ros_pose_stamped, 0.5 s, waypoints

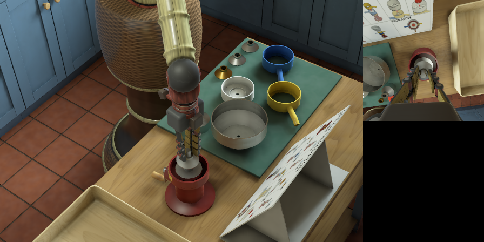R 630 -435 203, -1 1 -100, 0 -100 -1, 26. Camera 1427 -1200 1444, -51 48 -71, 71 70 -4
pose: {position: {x: 0.6297, y: -0.4351, z: 0.2028}, orientation: {x: -1.000, y: 0.001, z: 0.003, w: 0.005}}
gripper: {position: 0.0259}

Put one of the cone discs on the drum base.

pose: {position: {x: 0.6303, y: -0.4345, z: 0.1708}, orientation: {x: -1.000, y: 0.001, z: 0.002, w: 0.004}}
gripper: {position: 0.0218}
